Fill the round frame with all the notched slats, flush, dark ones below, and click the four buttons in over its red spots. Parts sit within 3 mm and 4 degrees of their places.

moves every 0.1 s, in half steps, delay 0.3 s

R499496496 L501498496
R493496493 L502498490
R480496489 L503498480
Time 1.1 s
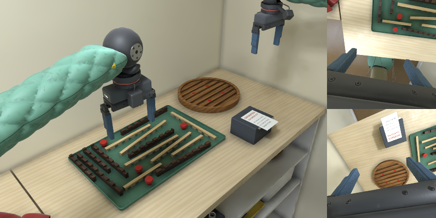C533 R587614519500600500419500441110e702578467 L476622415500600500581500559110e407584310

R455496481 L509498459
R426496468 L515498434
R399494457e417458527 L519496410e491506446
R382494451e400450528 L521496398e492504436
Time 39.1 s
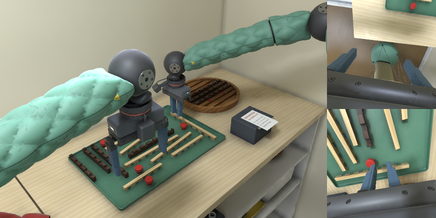C533 R505677511500600501433500574024e623580487 L483622383500600500581500559110e404585287

R441502424498502500500e425506486
R460504447
R478510470
R494510489500500502500
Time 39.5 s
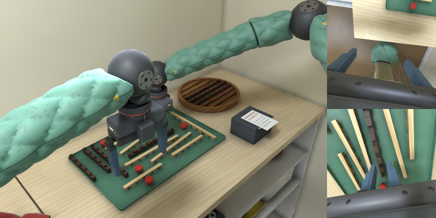C533 R488678491501600500433500574024e607578484 L483622383500600500581500559110e404585287

hold
hold
hold
hold
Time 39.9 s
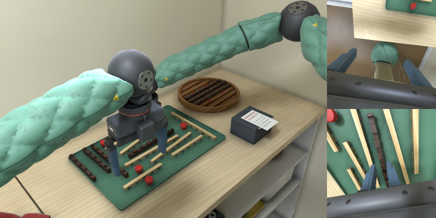C533 R482680484501600500434501575024e601578482 L483622383500600500581500559110e404585288

hold
hold
R506498501
hold
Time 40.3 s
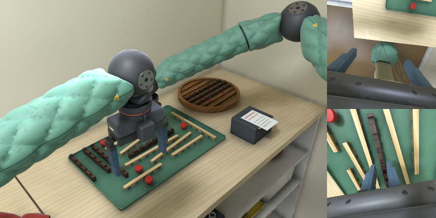C533 R482680484500600500433500575024e601578482 L483622383500600500581500559110e404585287

hold
R504496501
hold
R502498500
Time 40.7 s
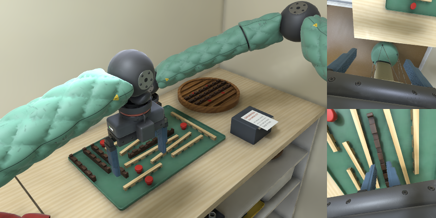C533 R482680484500600500433500575024e601578483 L483622383500600500581500559110e404585287

R502510500
R504524501
R504536501
R504540501
R504530501
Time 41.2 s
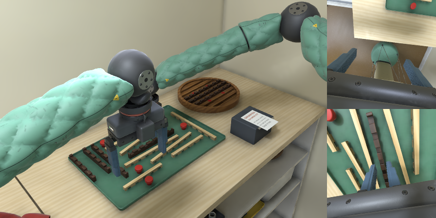C533 R482682484500600500433500575024e601579483 L483622383500600500581500559110e404585287

R502518498
hold
hold
hold
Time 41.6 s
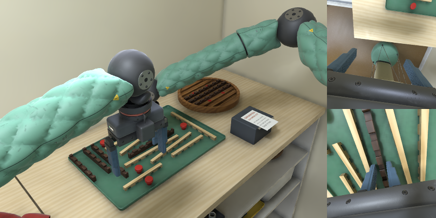C533 R483689484500600500433500575024e600583484 L483622383500600500581500559110e404585287

R504498501500500500477
hold
hold
hold
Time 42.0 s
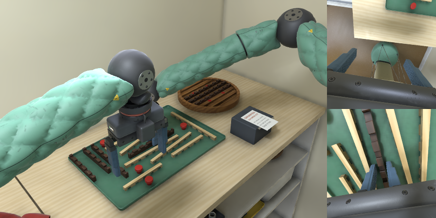C533 R482690484500600500433500575024e599583484 L483622383500600500581500559110e404585287

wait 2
R502484498
R504468501
R511440508e505482497
R523424520e521474497
R551430549e546482505
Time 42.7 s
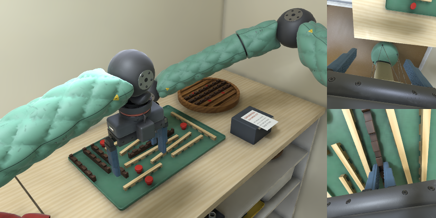C533 R483688484500600500433500575012e600582484 L483622383500600500581500559110e404585287

R577460575500498500500e565500512
R594480594
R594492594
R598496597
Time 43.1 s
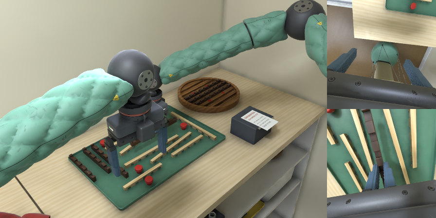C533 R489676491500600500433500575012e612576484 L483622382500600500581500559110e404585288

R595498592e563520510
R594498594e560520508
R592494594500498500500e556522507
R594496594e552526506
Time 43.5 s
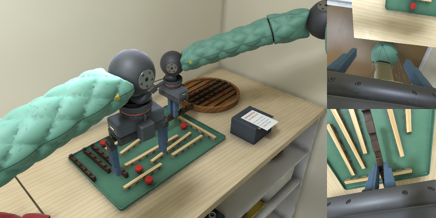C533 R508675511500600500433500574012e629579487 L483622383500600500581500559110e404585287

R596498595e546526505
R596498595e544526503
R596496597e540526502
R591498592502498500500e530526503
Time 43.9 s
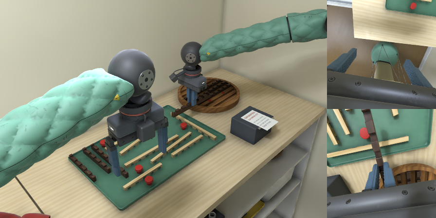C533 R527674530500600499432500573012e643582488 L483622383500600500581500559110e404585287

R587502587e527542506
R573510573e521556509
R558520556
R534526530
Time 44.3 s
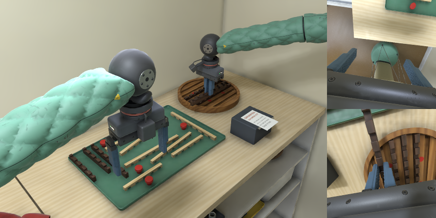C533 R547675550500600499431500573012e654587487 L483622383500600500581500559110e404585287

R511520508
R501510496
R499500496
hold
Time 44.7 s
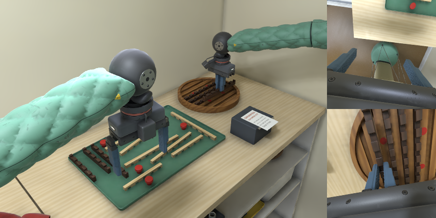C533 R557679560500600500431500573012e658593488 L484622383500600500581500559110e404585287

hold
hold
hold
R499496496
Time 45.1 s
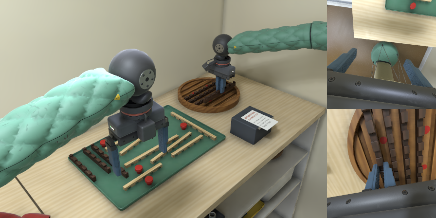C533 R557681560500600500431500573012e658594488 L483622383500600500581500559110e404585287

R497496493
hold
hold
hold
R500498498
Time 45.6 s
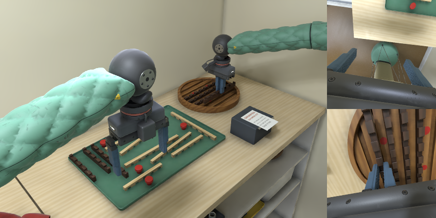C533 R556681560500600500431500573012e658594488 L483622383500600500581500559110e404585287

R498502498
R498504498
R500506498
R501506496
R501506496
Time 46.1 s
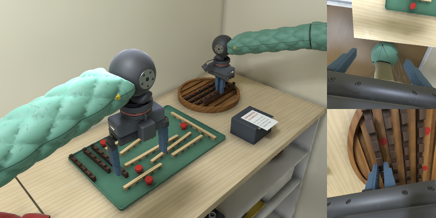C533 R556682560500600500431500573012e657594488 L483622383500600500581500559110e404585287

R500504498
R500506498
R500506498
R501506496
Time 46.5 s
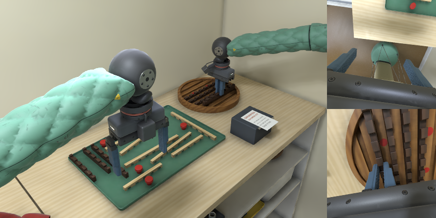C533 R556684560500600500431500573012e657595489 L483622383500600500581500559110e404585287

R501506496
R501506496
R500506498
hold
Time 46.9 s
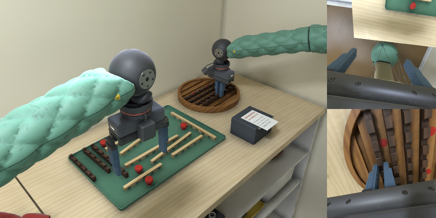C533 R556686560500600500431500573012e657596489 L483622383500600500581500559110e404585287

R500500498
hold
hold
hold
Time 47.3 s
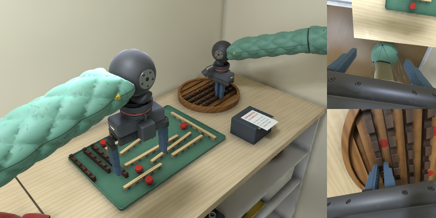C533 R556688560500600500431500573012e657597489 L483622383500600500581500559110e404585287

R501496496500500500510
R501496496500500500508
hold
R498496498
R498492498
R500480498
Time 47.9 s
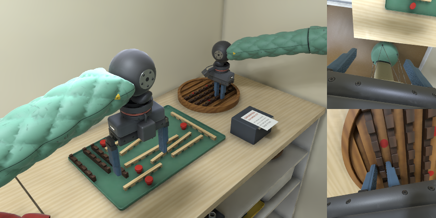C533 R556688560500600500431500573021e657597489 L483622383500600500581500559110e404585287

R493464491500504500500
R476448476500510500500
R450450456500518500504e459474502
R423464435500530500500
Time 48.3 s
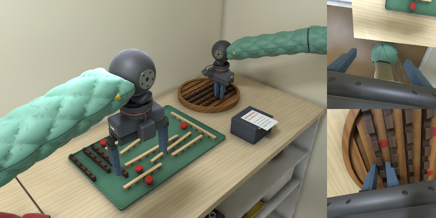C533 R556686560500600500432500573020e657596489 L483622383500600500581500559110e404585287

R406482420500536498500
R402492415500540498500
R400496415500540500500e416486505
R399496413500540502500e413484502
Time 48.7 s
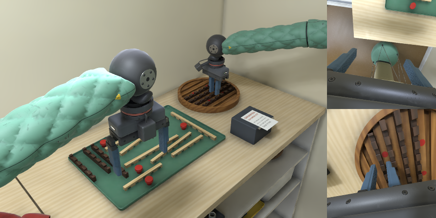C533 R544678550500600500444500583024e650590489 L483622383500600500581500559110e404585287

R401496413500540500500e409486499
R403498413500540500500e407494499
R402496415500540500500e403494497
R400496415500540502500e396494493
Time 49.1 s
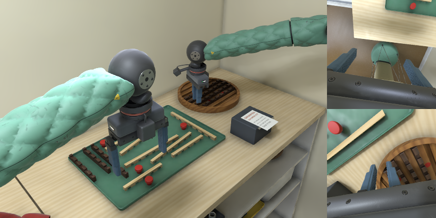C533 R524677533500600500470500595024e636585489 L483622383500600500581500559110e404585287

R400498415500540500500e399494488
R401498413500540500500e393496485
R402496415500540500500e394498481
R402496415500540502500e392502479
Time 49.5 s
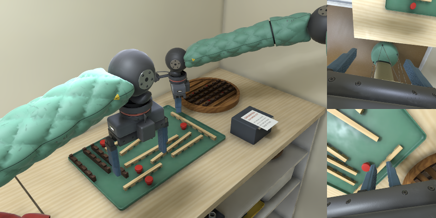C533 R506677518500600500494500600024e623582488 L483622383500600500581500559110e404585287

R402496415500540502500e389504474
R404496418500538502500e391506470
R404496418502538500500e390506464
R402498415500540500500e387510459
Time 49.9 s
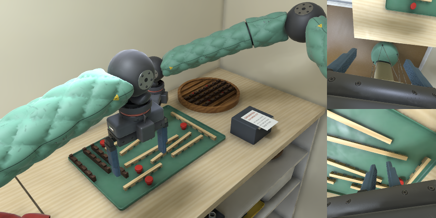C533 R485678500501600500523500597024e604579484 L483622383500600500581500559110e404585287

R406496418500540500500e390510456
R404498416500540502500e390514452
R413498423500536502500
R427502436500530502500
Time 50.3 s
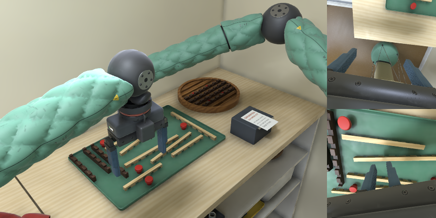C533 R464677484501600500549500587024e584577476 L483622383500600500581500559110e404585287

R447504453500522500500
R472508473502512500500
R490508488
R500504498500502502500
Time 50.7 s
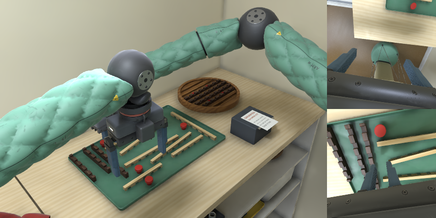C533 R446678468500600500570500572024e565577467 L483622383500600500581500559110e404585288

hold
hold
hold
R502496498
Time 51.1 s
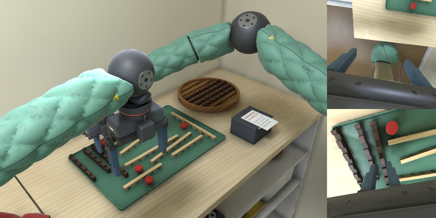C533 R442680465500600500574500567024e561579465 L483622383500600500581500559110e404585288

hold
R506496501
hold
hold
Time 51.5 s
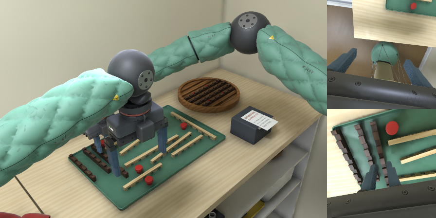C533 R441680464500600500574500568024e561579465 L483622383500600500581500559110e404585288

hold
hold
R507502495
R514510490
